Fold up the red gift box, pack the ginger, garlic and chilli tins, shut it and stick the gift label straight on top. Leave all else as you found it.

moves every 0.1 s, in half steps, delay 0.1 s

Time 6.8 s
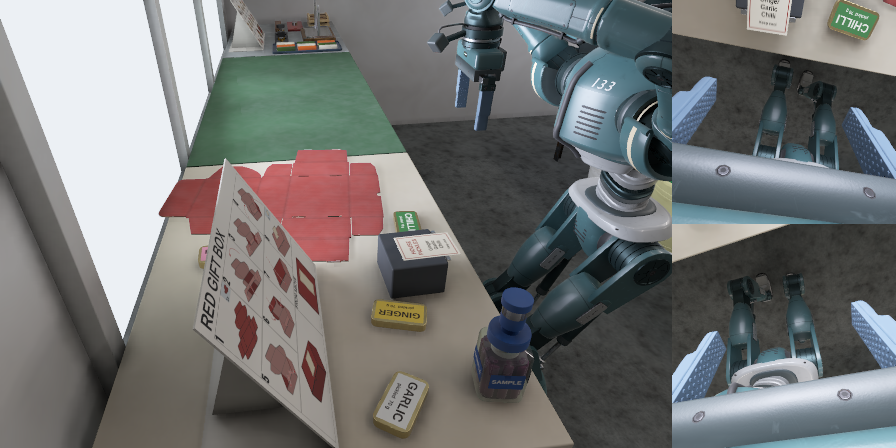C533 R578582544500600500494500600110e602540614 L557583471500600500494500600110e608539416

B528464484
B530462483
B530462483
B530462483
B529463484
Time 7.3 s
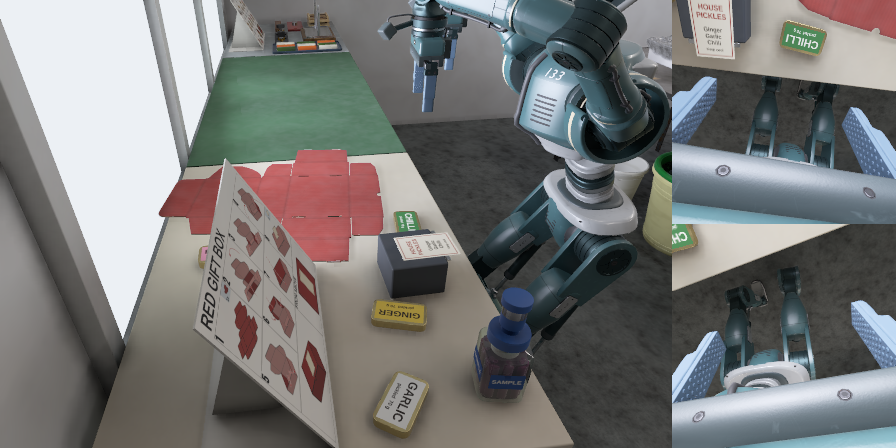C533 R564582568500600500500500600110e592540636 L538583496500600500500500600110e586539438

B527465484
B525467485
B523471487
B520475489
B517479491
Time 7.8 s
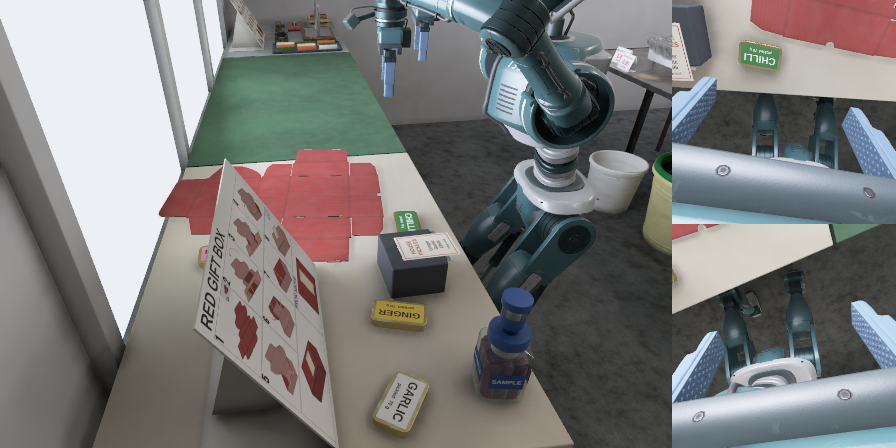C533 R553582589500600500506500600110e584540655 L523583518500600500505500600110e568539458

B513484493
B508489495
B504495497
hold
hold
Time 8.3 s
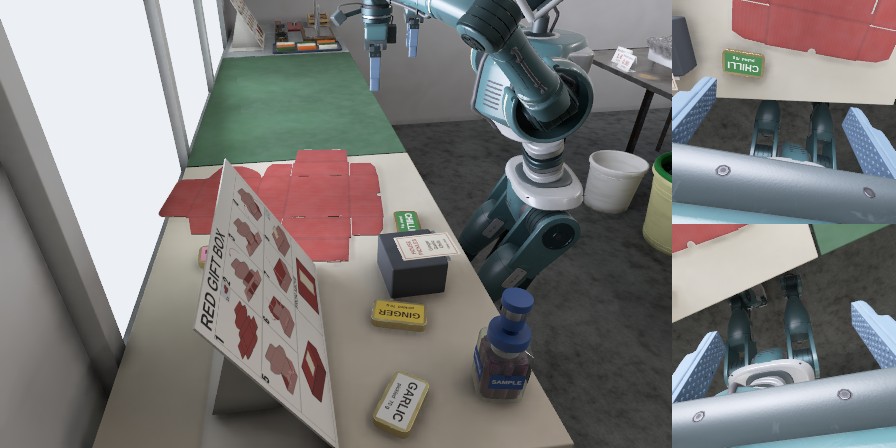C533 R550582596500600500507500600110e582540661 L519583525500600500507500600110e563539465

hold
hold
R491536477500494498486 L478536499500500498500
R483572451500486498473 L454574497500498494496
R476590437500482496500e446514461 L440594494500496492500
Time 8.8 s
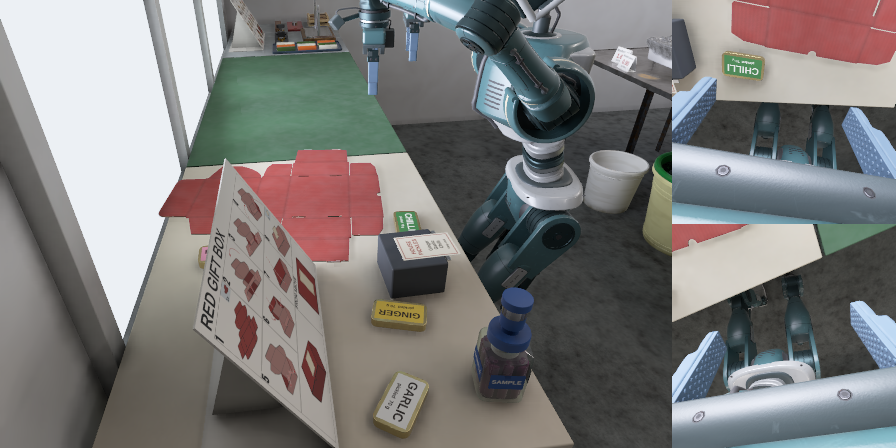C533 R548589591501600500503500600099e577541658 L515590525502600500506500600106e560542465

R478590439498482496469e445514457 L439594494500498492500e461538516
R482586441498484496500e443520453 L446590495500498494500e463538518
R480586441498484498474e441524450 L446590495500498494496e463542522
R478586439498482498500e445530445 L446590495500498494500
R478588439498482496478e444534441 L444590495500498494500
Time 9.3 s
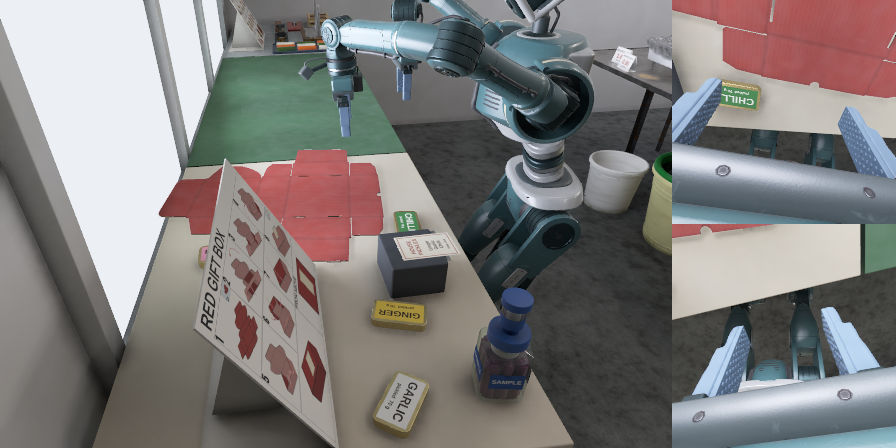C533 R542612574504600499487501599055e562547645 L500615523509600499504500600102e549553471

R480586441498484496500 L444590495502498494500
R478584441498484498481 L444590497502498494496
R478586441498482498500 L446590495500498494500
R480588439498482498481 L446590495500496494500
R480586439498484498500e466550432 L446590495500496496500
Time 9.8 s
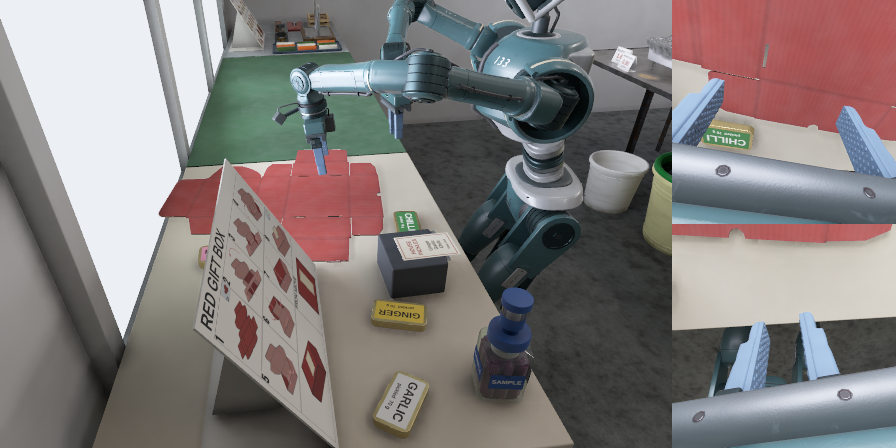C533 R537635559508600499471503596019e549560629 L486639522515599500502500600098e539570481

R478586439498484496481e472552430 L448584497500498496500
R478586441498484496500e476558429 L466552498
R481580445498484498500e480562437 L488518499500500500497
R490548465500490500500 L500498498500500500497
R497516486 L502498500
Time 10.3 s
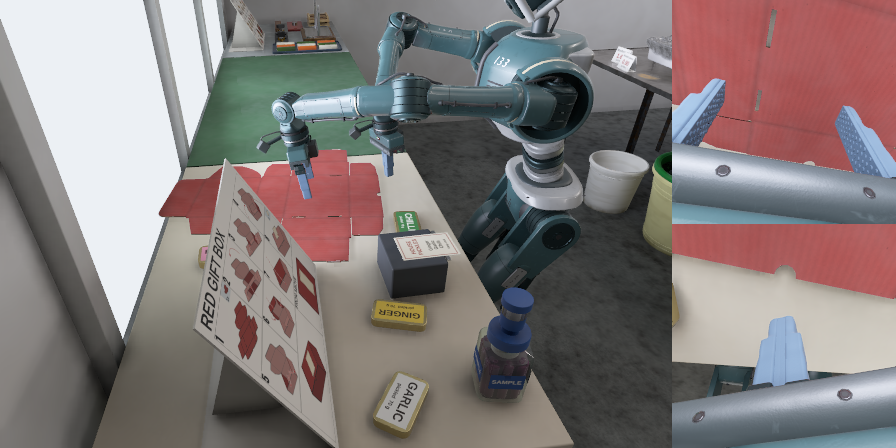C533 R532655545511599500459504591000e543573612 L479650521518598500501500600095e536581490

R498500500
hold
hold
hold
R499526478 L500542504
R499550458 L500582506
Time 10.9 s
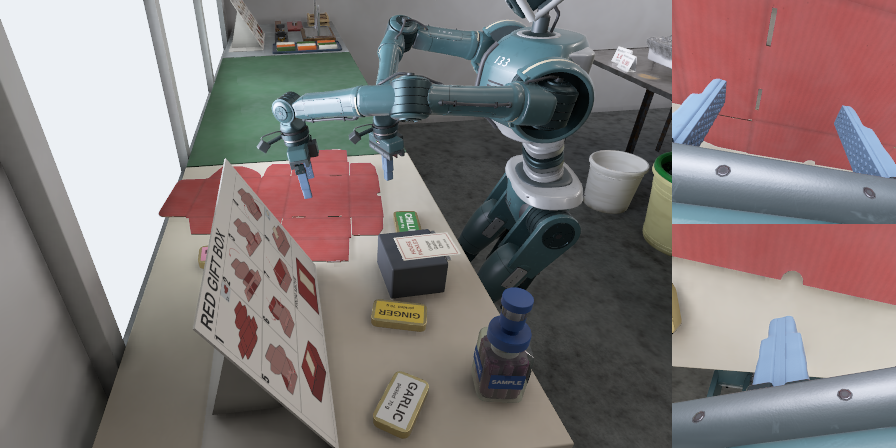C533 R532656544510599500459504591000e543575610 L478651522518598500501500600095e535582491

R501556458 L500588506
R500544474 L498568504
R499532488 L500548504
R500524496 L500536502
R500514500 L500520498
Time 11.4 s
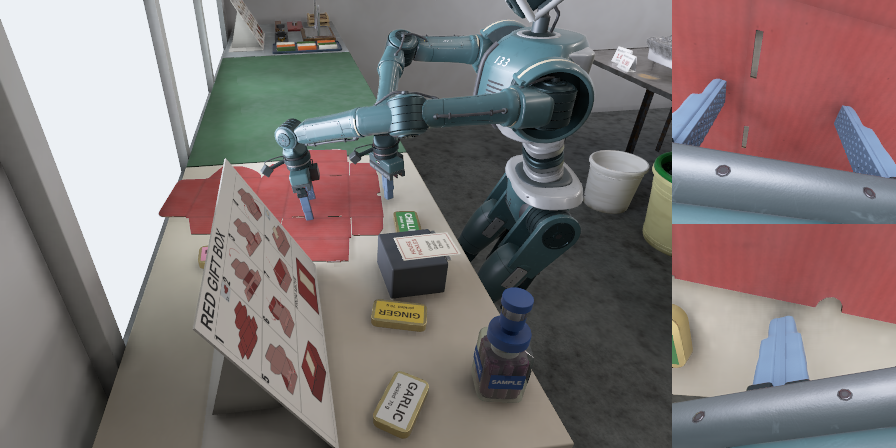C533 R532668537511599500459504591000e543583602 L479669523518598500501500600095e535592495

hold
hold
R490504501 L500524500
R482502501 L498530502
R472502502 L498532502
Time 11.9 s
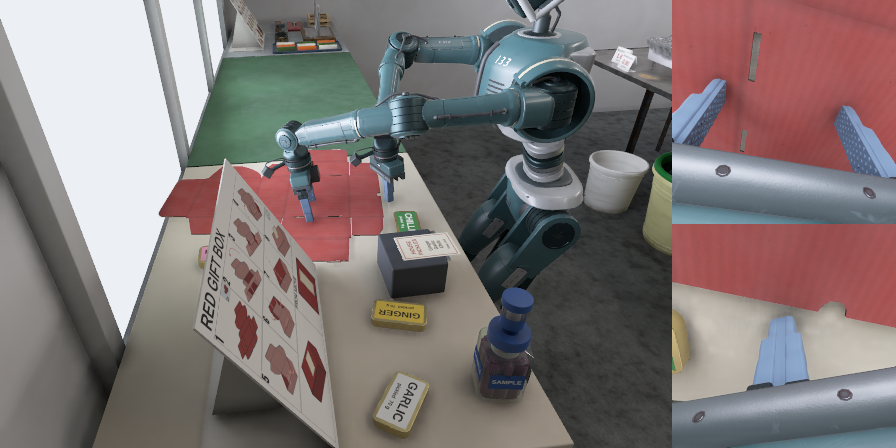C533 R531668537510599500459504591000e543584602 L479669523517599500501500600095e535593496

R474502500
R482502499
R484498499 L500532502
R486482499498500506500
R486466499499500510500
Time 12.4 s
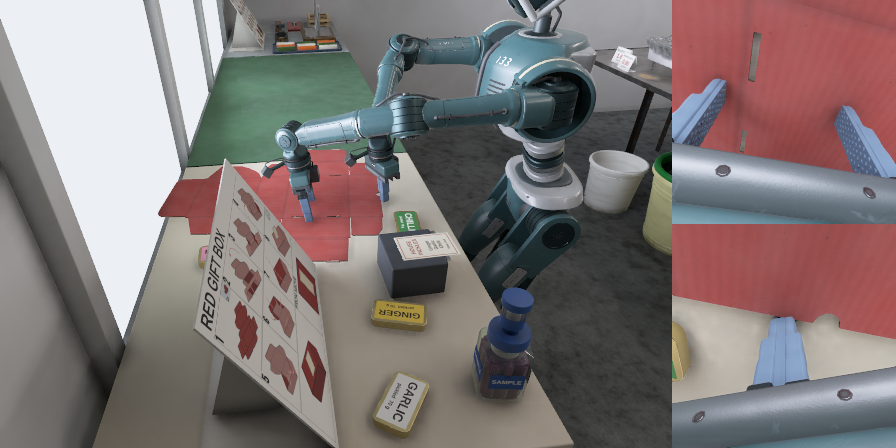C533 R529668537511599500459504591000e543584602 L478669523517599500501500600095e535593496

R480458499499500518500
R474458500499500524500
R466462498500500526500
R460466498499500524500e510452497
R452470499499500520500e508466498
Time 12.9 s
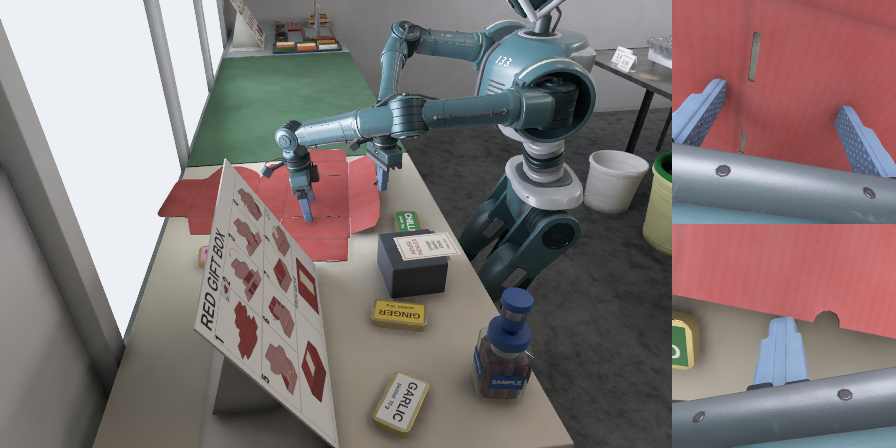C533 R525658537494600500459497591000e544573603 L478669523516599500501500600095e535593496

R458478503499502512500e504482502
R455478513496506506500
R448478527494510502500
R442480540492514498500
R441484548492518496500
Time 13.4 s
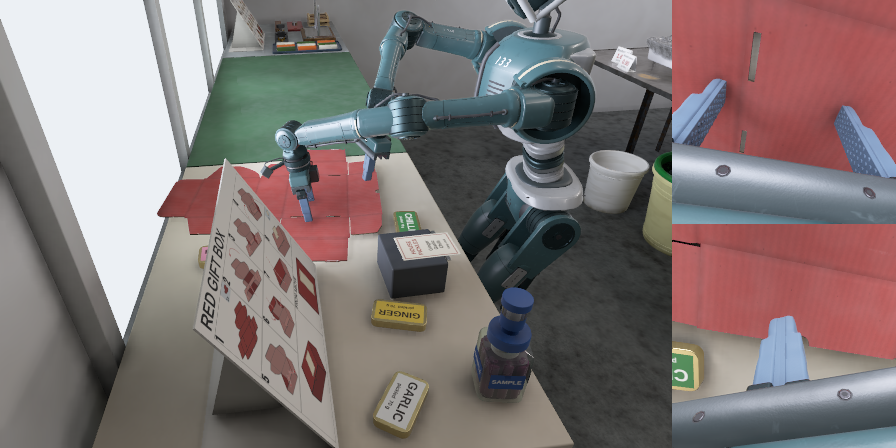C533 R513651541486599498464497593000e544570609 L478669523516599500501500600095e535593496

R439492550492520496500
R439502548490520495500
R438514542490518493500
R440524536492518493500
R446534527494518492500
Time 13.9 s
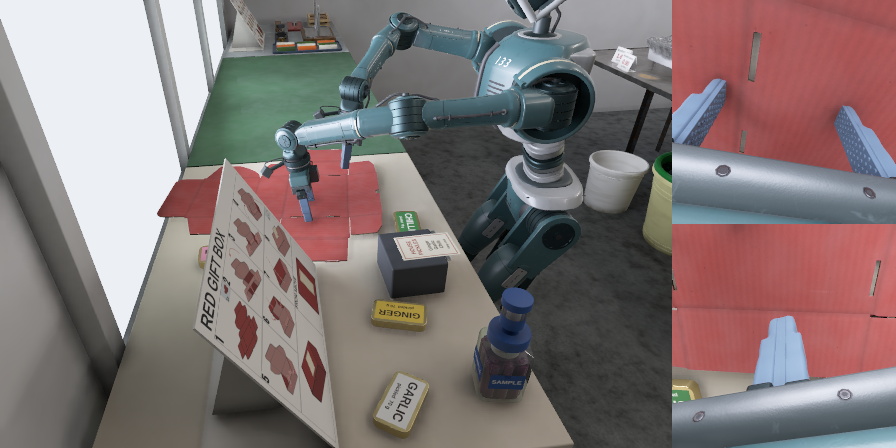C533 R498651553489599491480507598000e543576617 L478669523516599500501500600095e535593496

R451538523494518492500
R457544517492518493500
R465544512492516493500
R478530507496510494500
R492506502
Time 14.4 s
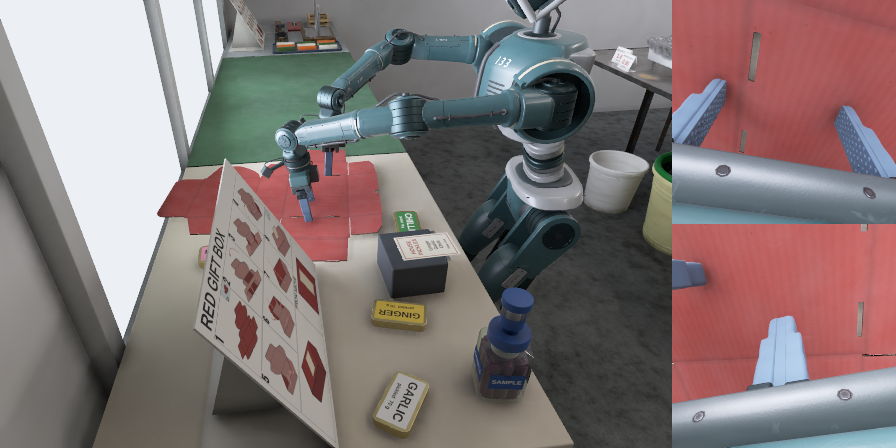C533 R488660559494599486497514599000e542586616 L478669523516599500501500600095e535593496

R516468503
R537436510502502500500e509436542
R547430517504512498500e513424541
R550442523508524494500e514434531
R544460525511530491500e513452521
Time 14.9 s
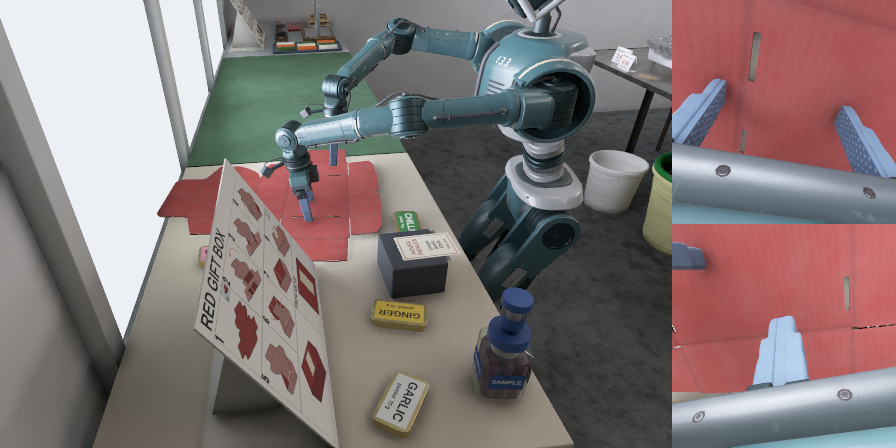C533 R496648561494599488503512599000e544572624 L478669523516599500501500600095e535593496

R536470524513532491500
R534478524513532491500
R530480524511530491500
R517488515508520494500
R504498506
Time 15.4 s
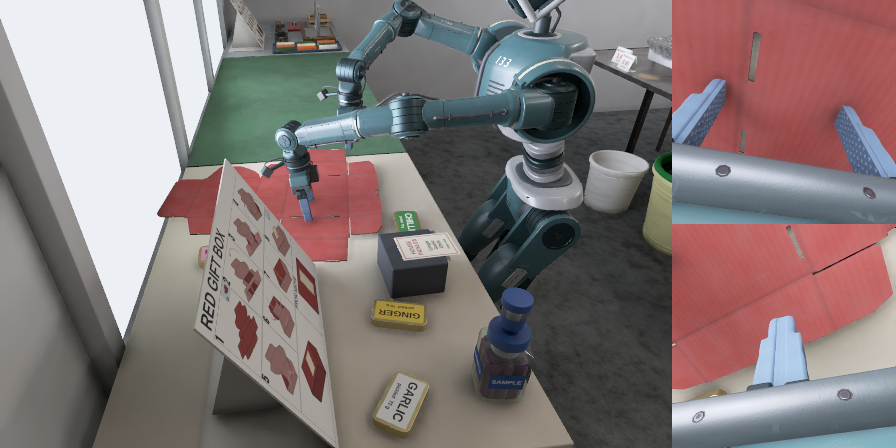C533 R506640568499600499531501595000e547564626 L478669523516599500501500600095e535593496

hold
hold
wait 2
R494504498
R492506496
hold
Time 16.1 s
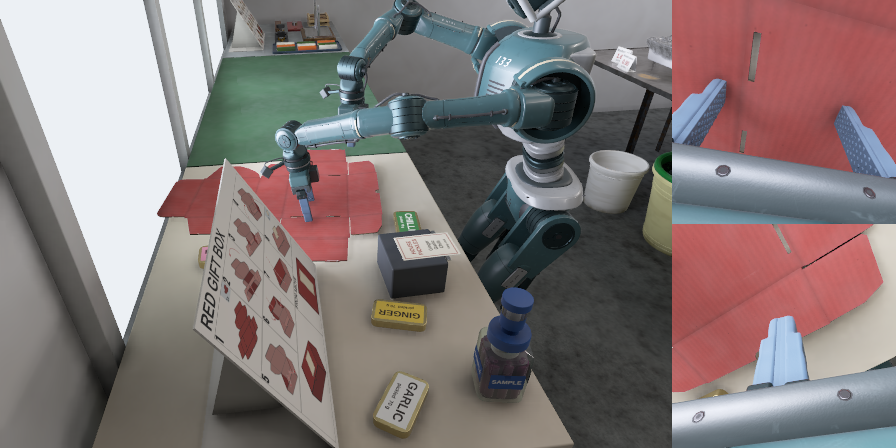C533 R507640568500600500532500595000e547564626 L478669523516599500501500600095e535593496

R494504498
hold
hold
R517512477500484502500
R537522454502468506500
R548526441502462506500
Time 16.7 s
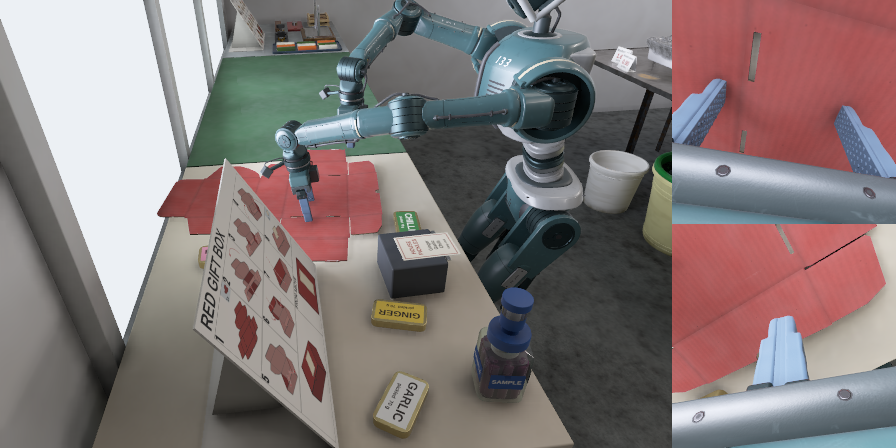C533 R509642564499600500525500597000e547565624 L478669523516599500501500600095e535593496

R547524443502462506500
R547526445502460506500
R547526443502460506500
R547526443502460506500e499498452
R547526443502462506500
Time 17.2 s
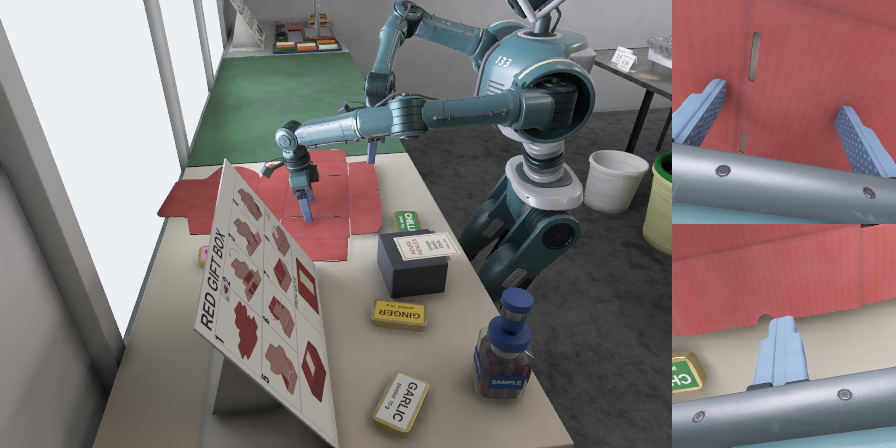C533 R522648549492600501489498599000e546565613 L478669523516599500501500600095e535593496

R545528445502462506500
R543538447502464506500
R526560460502474504500
R507582476502484502500
R487574491
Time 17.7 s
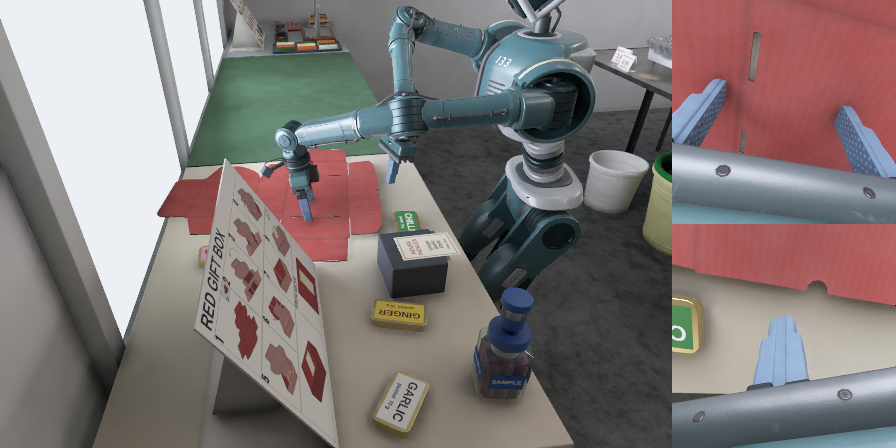C533 R533659537486599501460494592000e545571601 L478669523516599500501500600095e535593496

R478554497
R470528500498500500500
R470508500
R474488502500500506500
R478474501501500512500
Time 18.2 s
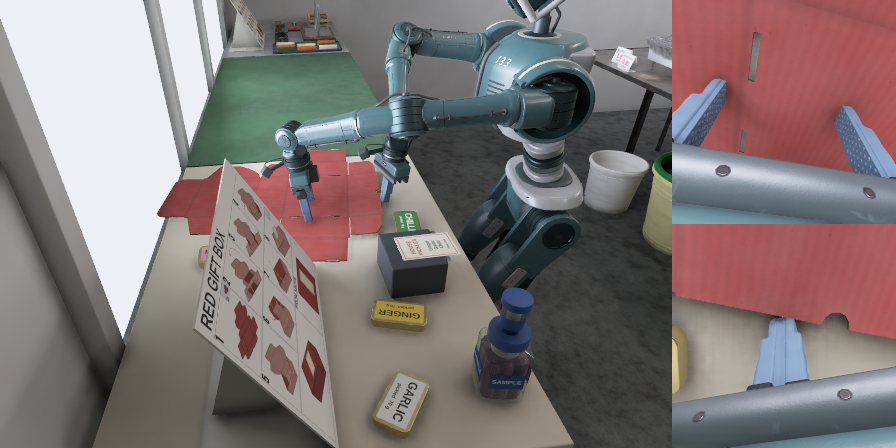C533 R528668536486599500459494591000e544576600 L478669523516599500501500600095e535593496

R472464500499500518500
R466460500499500520500
R456460501499502518500
R446462503499502514500e508468502
R437464514498504502500e501484520
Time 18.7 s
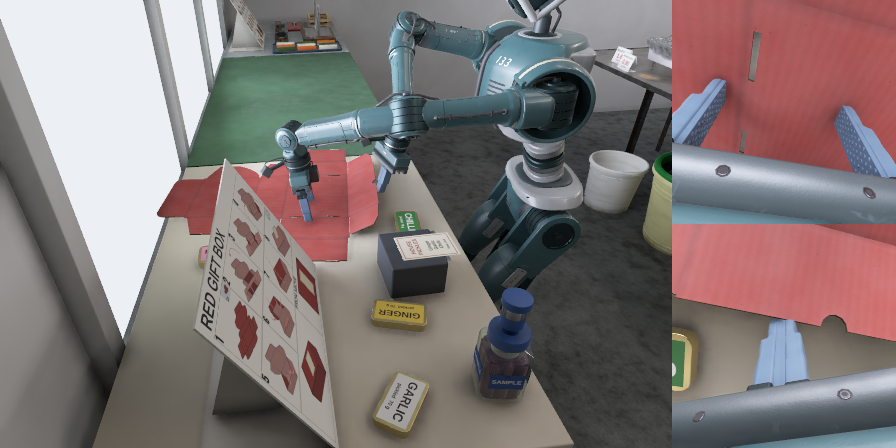C533 R523658536473596500460489591000e546567600 L478669523516599500501500600095e535593496

R427468527495508490500
R426478543493514478500
R429480550491516477500
R429486556489518483500
R429494558489520489500
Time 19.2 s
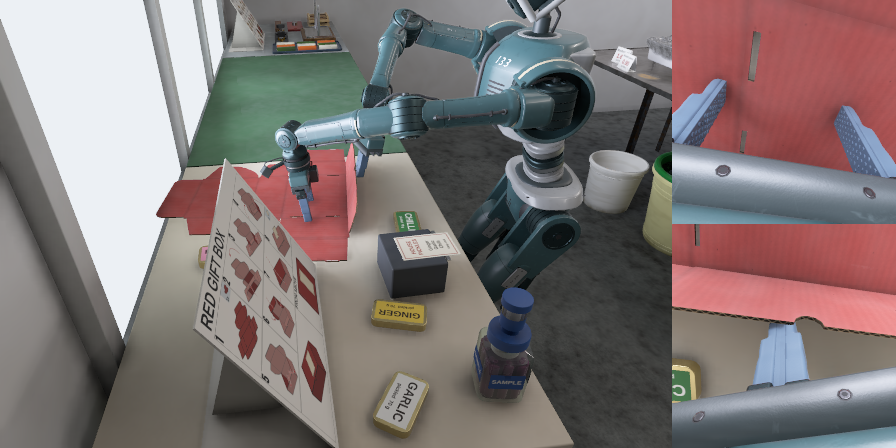C533 R508650544485599496468499595000e544571612 L478669523516599500500500600095e535593496

R429508552492522493500
R433522544492522493500
R438534536492522493500
R444540532494520492500
R451546523494520492500
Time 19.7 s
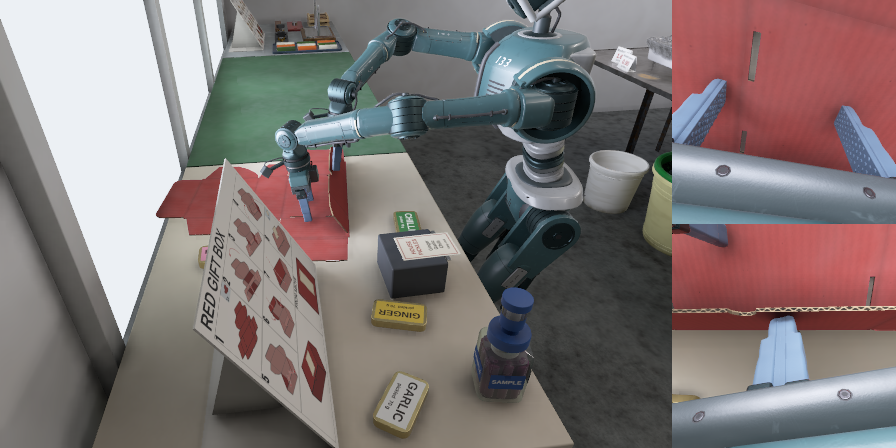C533 R492654555492599489486510599000e543580616 L478669523516599500500500600095e535593496

R457548521494518492500
R465542522498514496500
R473532518
R497496514
R521460517502504502500e506446538
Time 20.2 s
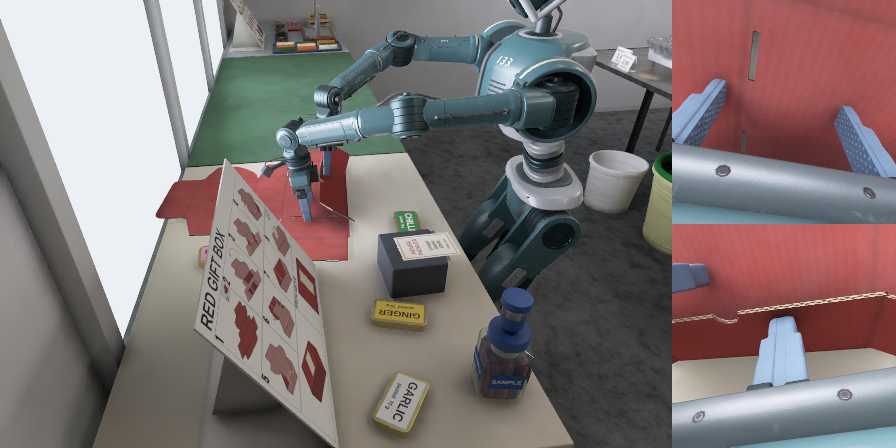C533 R489658558496599485497515599000e542584617 L478669524515599500500500600095e535593496

R539438520506512500500e511432541
R548440525510522495500e514434535
R544456525512530493500
R538470526511534491500
R536474524511534491500
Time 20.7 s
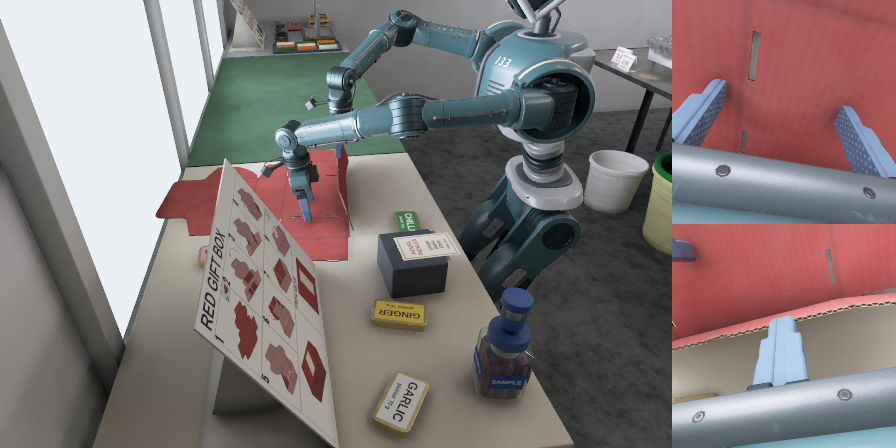C533 R499645564496600493514508599000e545569624 L478669524516599500500500600095e535593496

R532478524511532491500
R519486513510520495500
hold
R498502500
R496504500
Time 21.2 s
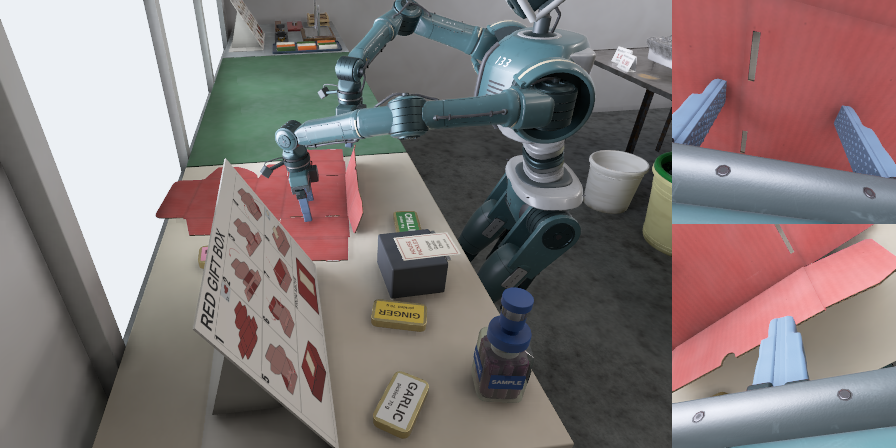C533 R505640568499600500532500595000e547564625 L478669524516599500500500600095e535593496

R496504500500506498540 L508526500
R496504498498534498540 L504500498500500496500
R496502498498564498540 L498472498500498496500
R498500500500580500536e503482490 L496466498
R502500500500584500500 L498478500502500500500
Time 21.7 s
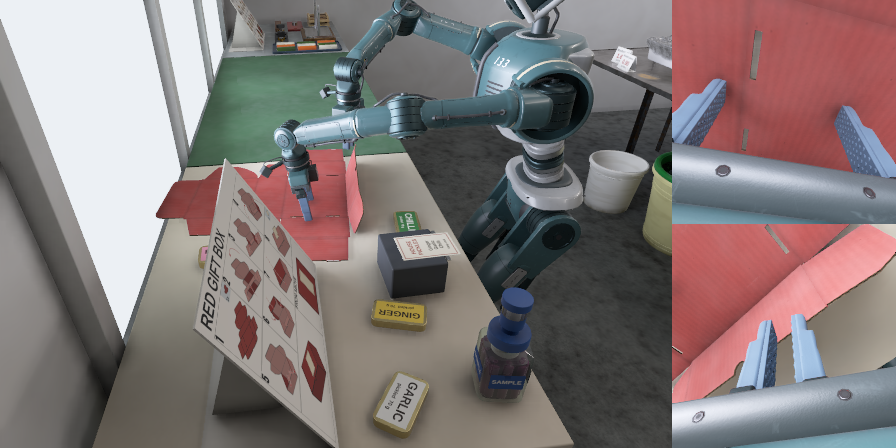C533 R504641568500600499560500580024e547563625 L477666523517598500499501600095e535591496

R502500500500586500500
R500502500500586500500
R500502500500584500500
R500502500500580500500e505482486
R500502500500550500500
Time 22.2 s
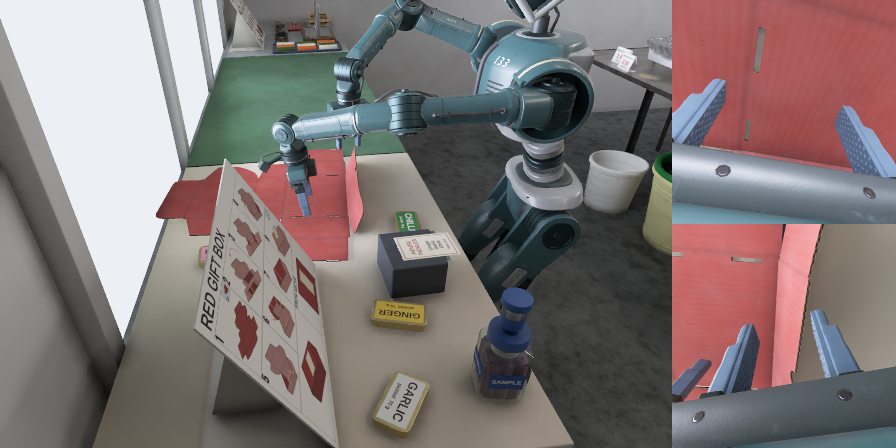C533 R505641568500600500599500516046e548559622 L477664523517598500499500600095e535591496

R502504502500520500500
R504506502
R504508502
R504510502
R502514502
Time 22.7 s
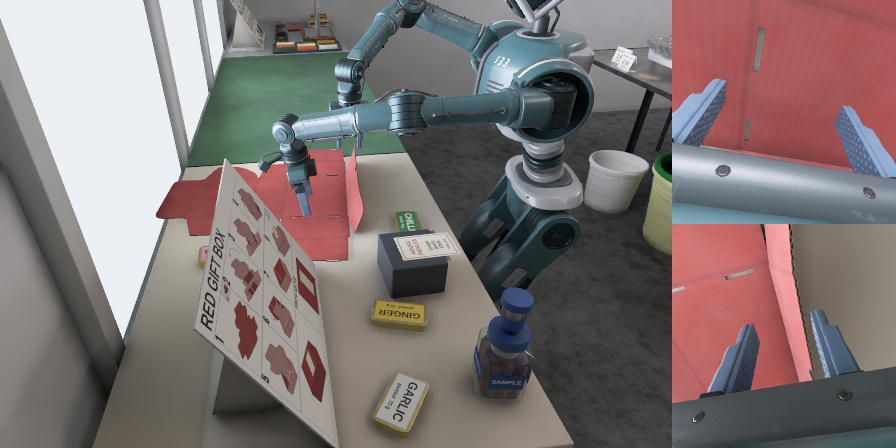C533 R506642568500600500600500501046e548558622 L477664523517598500499500600095e535591496

R502534502
R502558502
R502576500
R498578500500500500485
R492552498
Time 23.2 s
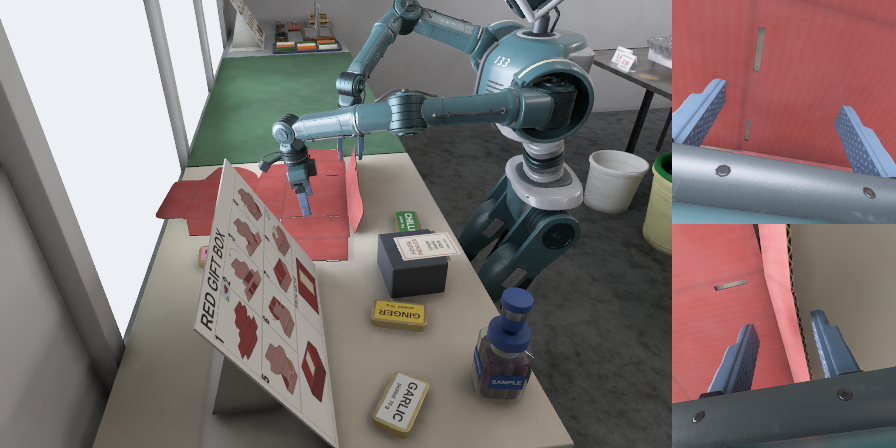C533 R506655568500600500600500501046e545566620 L477664523517598500499500600095e535591496

R486522499500500502470
R482506499
R482506501
R488504501
R494502498
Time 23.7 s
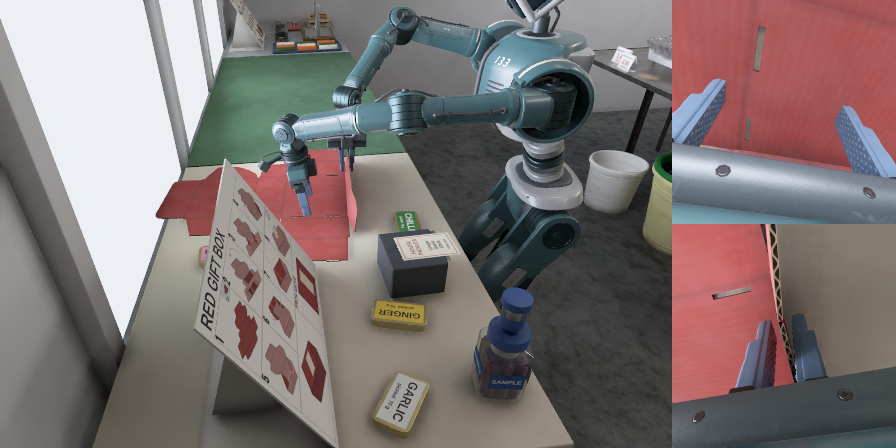C533 R502660568500600500600500501016e544570619 L477664523517598500499500600095e535591496

R498500498
hold
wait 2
R502498502
R502496502
hold
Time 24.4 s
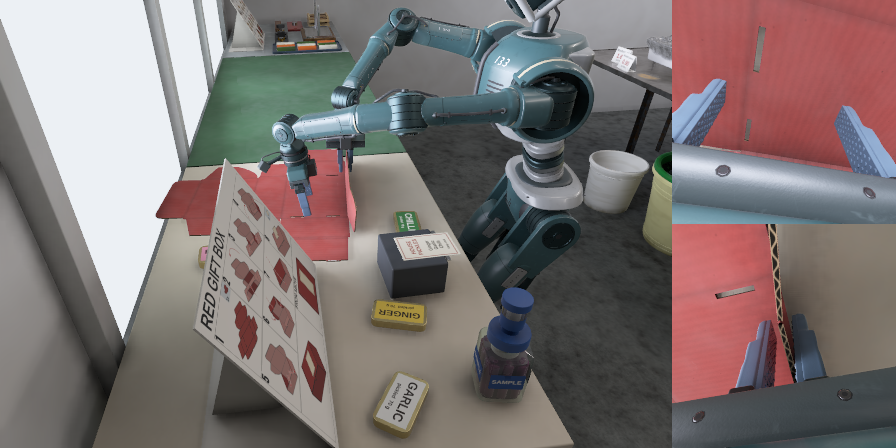C533 R502660568499600500600501501016e544570619 L477664523517598500499500600095e535591496

hold
hold
R502500500500500500484
hold
R500500500
hold
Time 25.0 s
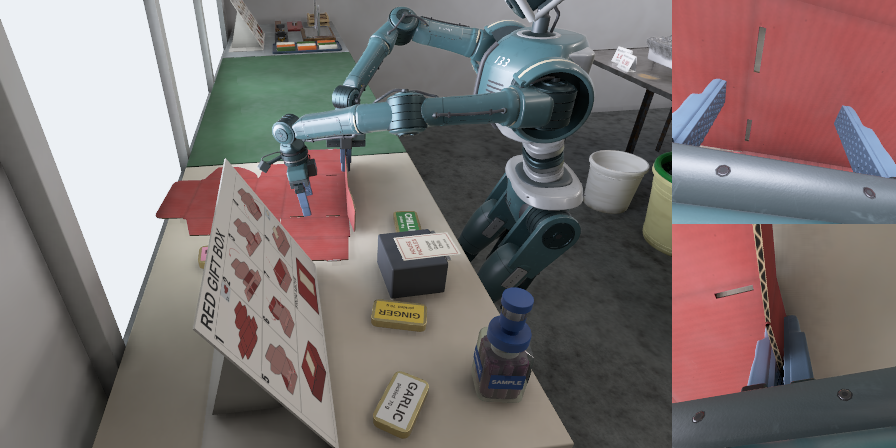C533 R502660568499600500600501501003e545569619 L477664523517598500499500600095e535591496

hold
hold
R508500504 L508500505
R533502518500502498500e506494534 L527500520500502500500
R556500533500504498500e510492558 L548500533500504500500e502464470
R564500538500506498500e514486559 L559500540498506500500
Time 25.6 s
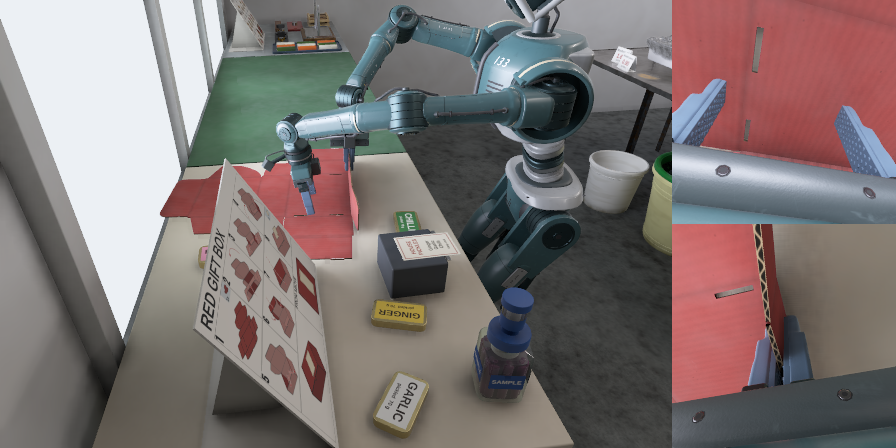C533 R508660572500600500600500499003e546568625 L482664527517598500501500600095e535587492

R564500538e517476549 L559500540
R566500536500504498500e519480551 L559502540500504500500
R566500538500506498500e517496555 L556500539502504500500
R566500538500506500500e519496555 L557500541500506500500
R556500533500504500500e519496549 L548500537
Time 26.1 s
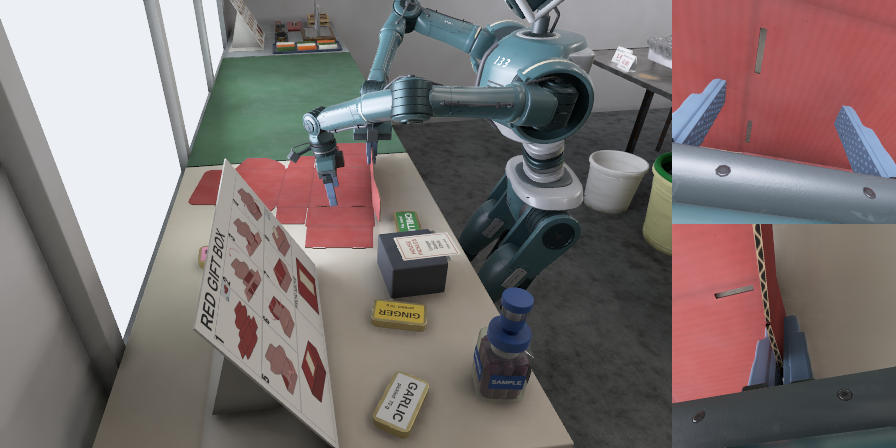C533 R526660581499600500600501495003e550564639 L498664538517599499505500600095e536580488

R533500518e510504525 L529500522
Re503504512
L500500500
hold
R500502500500500498511 L500506500
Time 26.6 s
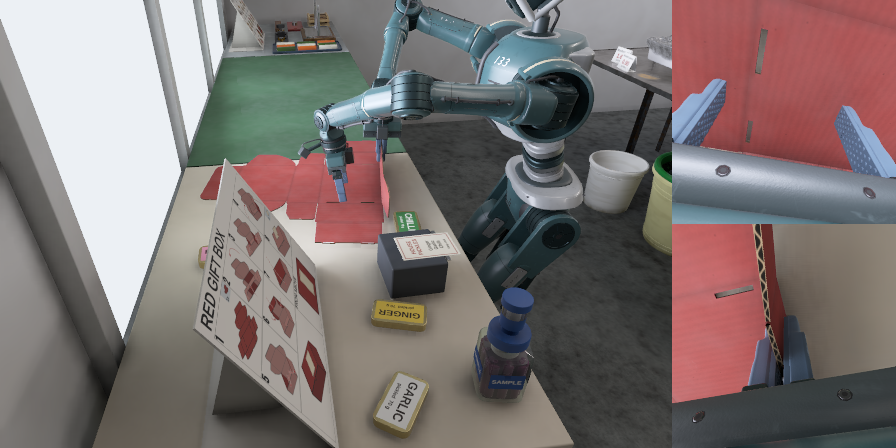C533 R530660584499600500600501494003e552565643 L502664541517599499506500600095e536578488

L498522500
R500500500 L498538500
L500540500
R500486500 L500532500
R498446500
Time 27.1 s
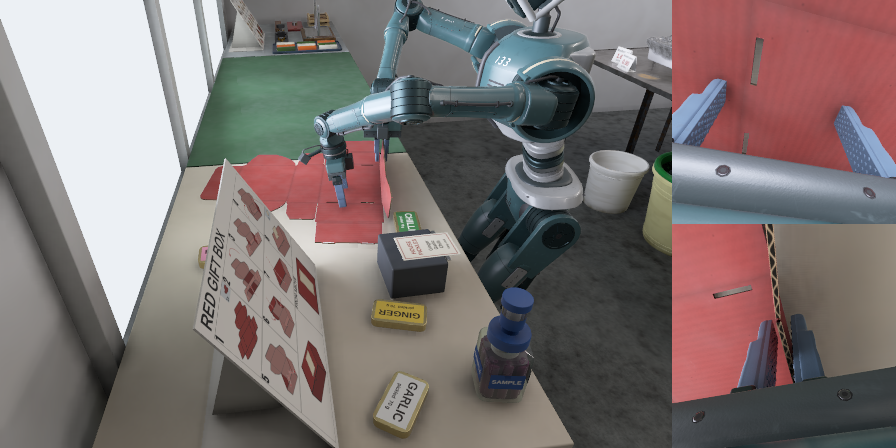C533 R530659584500600500600500494014e552564643 L501669541516599499506500600095e536582489

R500412504500498500500 L500532498
R515408519500492500500
R536432536500482500500e549460549
R558462557500472498500e556476563
R572486570500464498500
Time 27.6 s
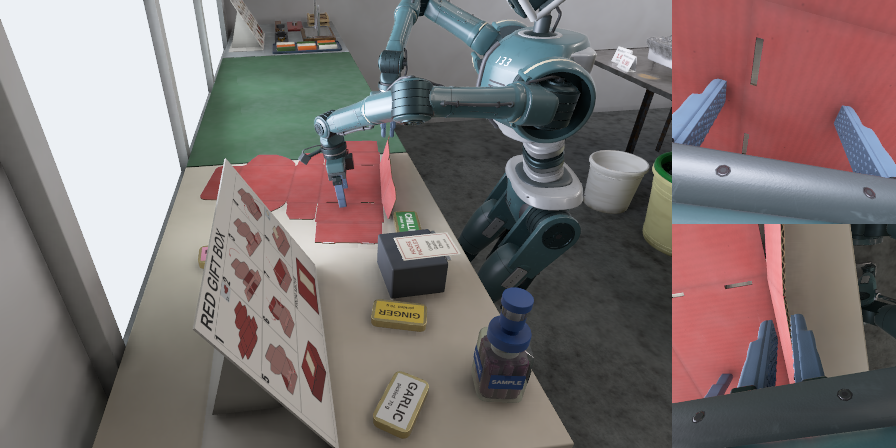C533 R538640590499600500600501506014e563554654 L501669541516599499506500600095e536582489

R581496575500460498500
R572498566502456498497
R538500538502440498500
R509502513502424498500e513508515
R496502502502416498500e500504502
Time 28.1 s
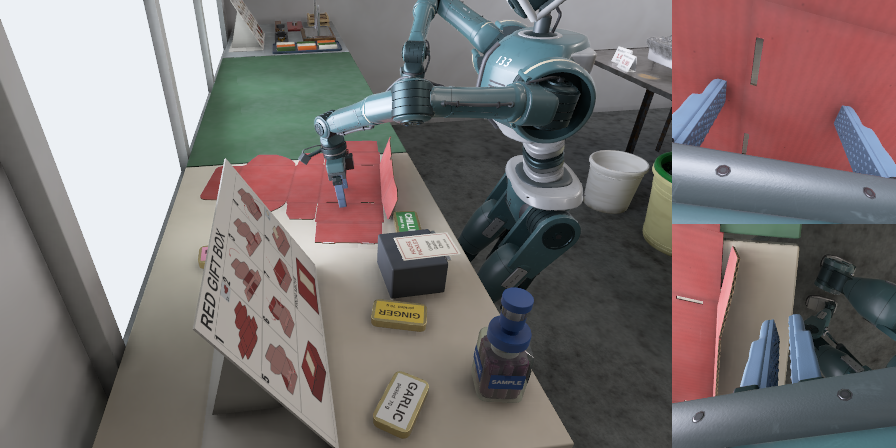C533 R553639603499600500585501553011e576557669 L501669541516599499506500600095e536582489

R494502500500416500496
R494502500500416500500
R494502500500416498495e498506502
R494502498502416498500
R494514498500426500500
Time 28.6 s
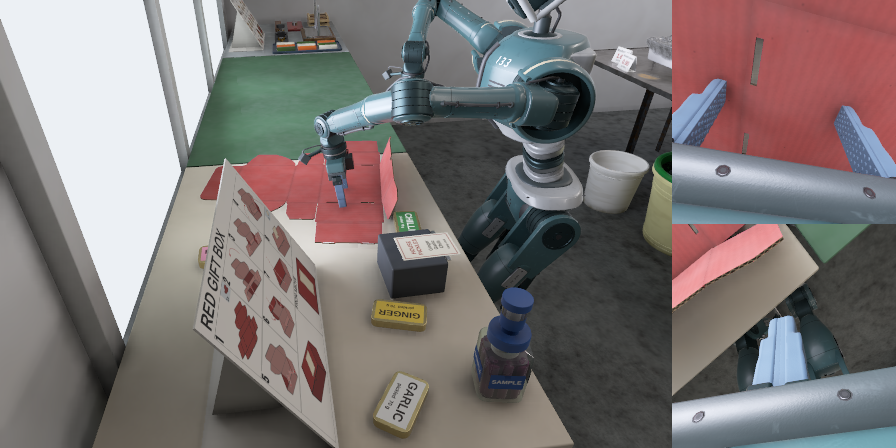C533 R553639603500600500525500597000e575559670 L501669541516599499506500600095e536582489

R492552500500456500500
R490586503
R482598503e466556494
R470586506e472558496
R445554515
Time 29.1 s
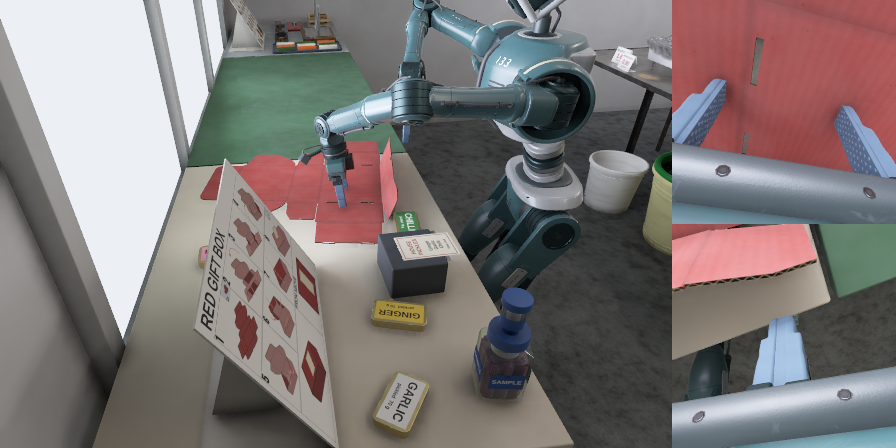C533 R550658604500600500506500600000e568571669 L501669541516599499506500600095e536582489

R423522523 L500532500500500498500
R413508523
R413504513
R412504497
R419504479e461504458
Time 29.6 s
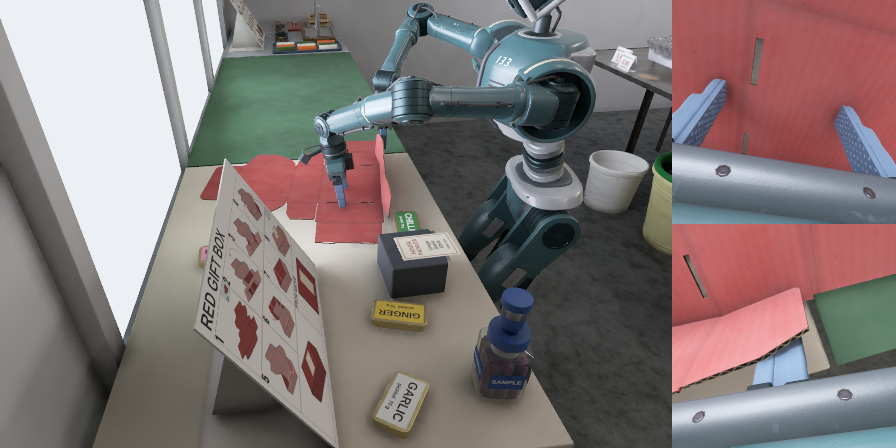C533 R529661608500600500506500600000e564575665 L501669541517599499506500600095e536582489

R427502456e455500445
R438500436e452504437
R457502419e454504433 L504532500
R483502417e462500436
R509502417
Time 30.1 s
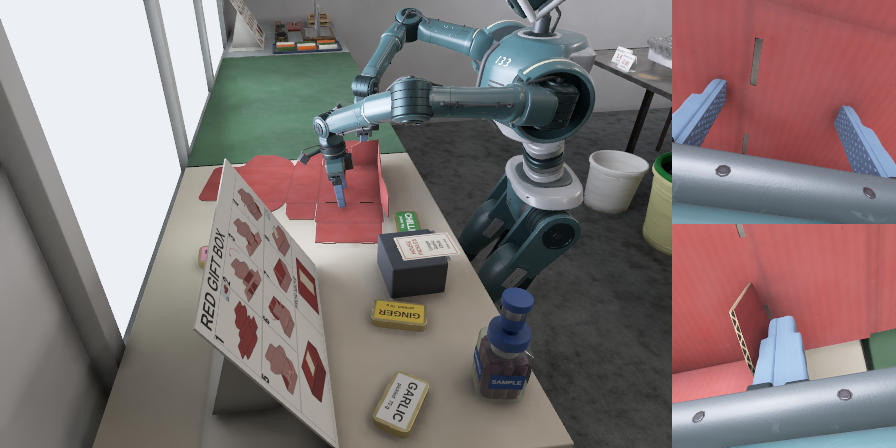C533 R517661592500600500506500600000e552575649 L501669541516599499505500600095e536582489

R529502424
R550504439
R547502455
R503496476
R456492495
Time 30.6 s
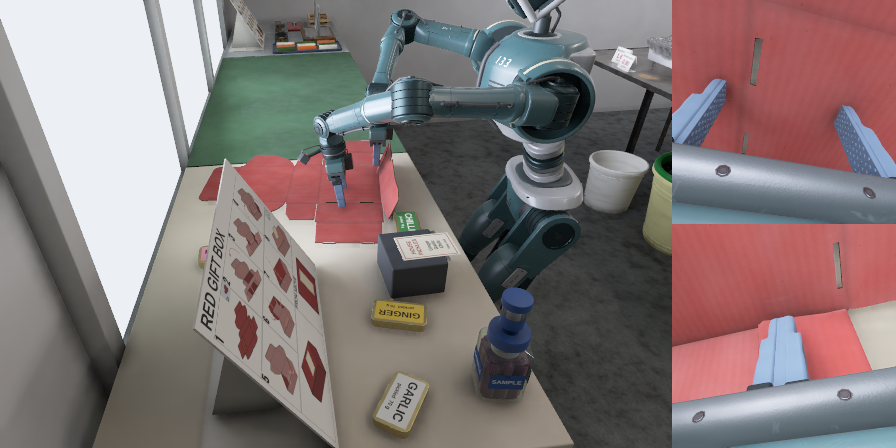C533 R525660577499600500506500600000e548575640 L501669541516599499505500600095e536582489

R430492506
R423492511
R415492521
R408496536500500502500e496512492
R411498552500500506500e500506502
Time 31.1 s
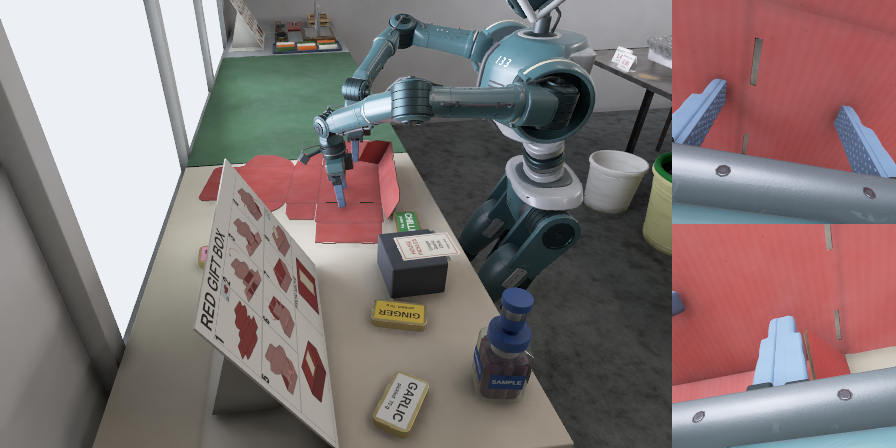C533 R505658582500600500506500600000e547578638 L501669541516599499505500600095e536582489

R418502565501498512500e505504516
R433506580503500518500
R445508588503500522500
R449508589503500524500
R451510591504500526500
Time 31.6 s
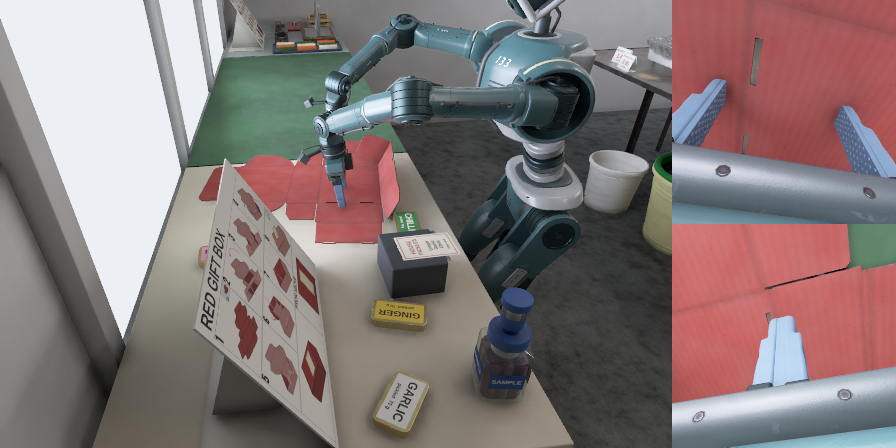C533 R489658602484599502506499600000e550578647 L501669541516599499505500600095e536582489

R452510593504500526500
R455516585503500522500
R466534562503500516500
R480548535503500510500
R489548515
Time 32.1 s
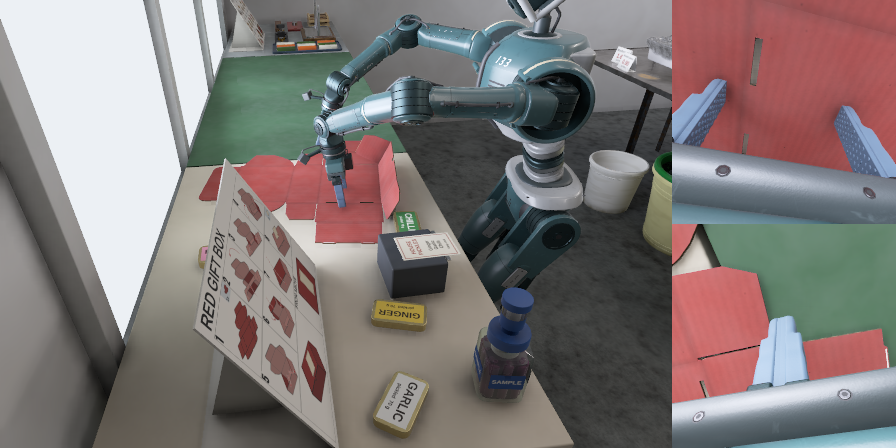C533 R480664621467594505506497600000e555582655 L501669541516599499505500600095e536582489

R494534504
R496518498
hold
hold
R492506493
R489502485500498500500
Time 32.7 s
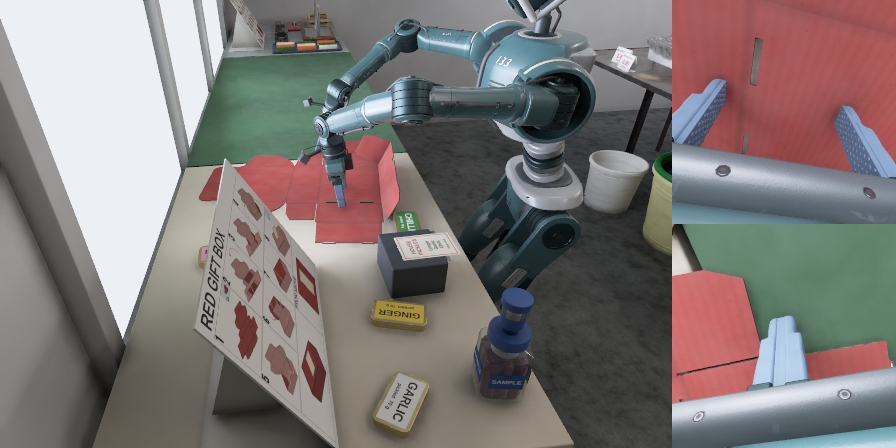C533 R480668622466594505506496600000e554584654 L501669541516599499505500600095e536582489

R489500477
R493500476e493494486
R495502484e493496488
R496498492e498496496
R496482492e502488502
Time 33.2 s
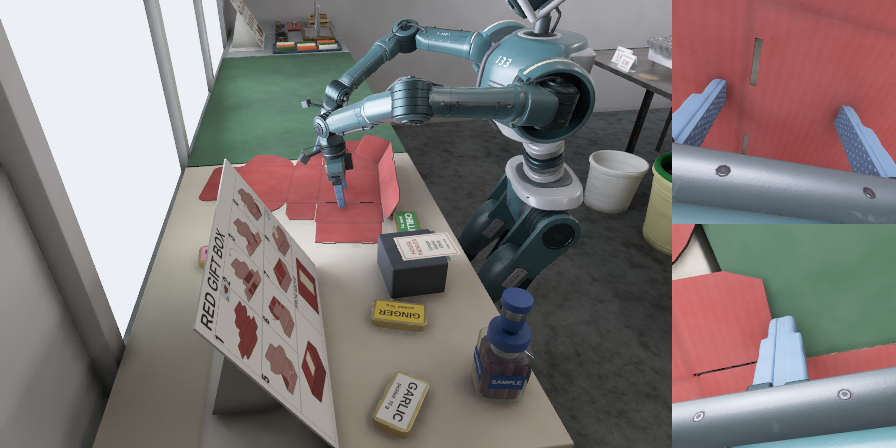C533 R479667618466594506505496600000e553584652 L501669541516599499505500600095e536582489

R495466490e502480502
R495458484e502476500
R495460478
R494462472
R496468466
